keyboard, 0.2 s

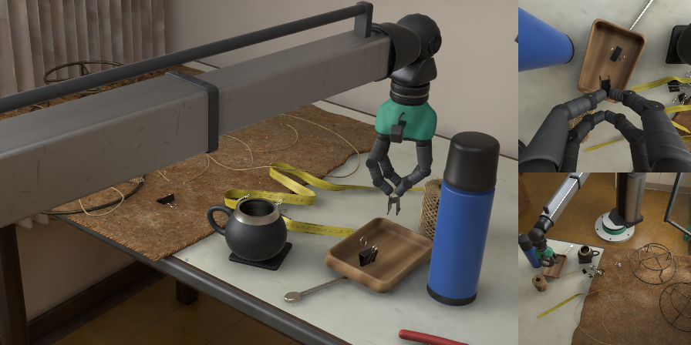R 245 609 1177, 0 100 0, -95 0 32, 2, tips 18 -4 144, 18 14 145, -18 4 146, -18 -5 145. Camera 735, 1 45 89, 100 -3 0

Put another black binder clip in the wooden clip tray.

> f21 x2
